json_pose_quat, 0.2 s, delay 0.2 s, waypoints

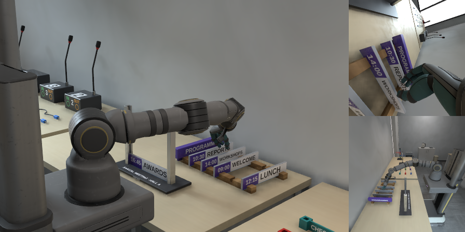R 679 120 81, 48 -1 -88, 6 100 2, 19, tips 13 24 105, 20 55 105, 5 55 106. Base. Camera -556 -958 698, 65 70 -30, 74 -68 1
{"arm": {"position": [0.679, 0.120, 0.081], "rotation": [0.247, 0.029, 0.969, 0.003], "gripper": 0.019, "thumb": [0.013, 0.024, 0.105], "index": [0.020, 0.055, 0.105], "middle": [0.005, 0.055, 0.106]}, "base": [0.000, 0.000, 0.000]}

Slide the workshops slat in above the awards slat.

{"arm": {"position": [0.677, 0.121, 0.035], "rotation": [0.247, 0.034, 0.968, 0.001], "gripper": 0.007, "thumb": [0.013, 0.030, 0.105], "index": [0.020, 0.050, 0.105], "middle": [0.005, 0.049, 0.106]}, "base": [0.000, -0.001, -0.001]}
